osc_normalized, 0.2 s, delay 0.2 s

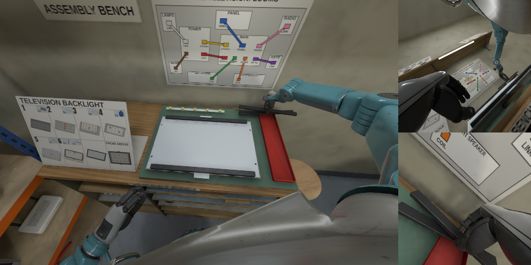R 542 -564 73, 0 0 -100, 87 -50 0, 14, tips 16 31 124, 22 60 126, 4 60 126. L 302 99 112, 56 -66 -50, -33 38 -87, 20, tips 15 -29 124, 21 -64 125, 4 -64 125. Base. Head -20 52. Camera 113 -26 620, 58 -21 -79, -34 -94 0

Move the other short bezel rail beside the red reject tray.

[0.000, 0.000, 0.000, 0.000, 0.000, 0.000, 1.00, -0.002, -0.018, 0.008, 0.000, 0.011, 0.008, 0.000, 0.000, 0.000, 0.000, 0.000, 0.000, 0.000, 0.000, 0.000, 0.58, 0.000, 0.000, 0.000, 0.000, 0.000, 0.000, 0.000, 0.000, 0.000, 0.000, 0.000, 0.000, 0.000, 0.000]
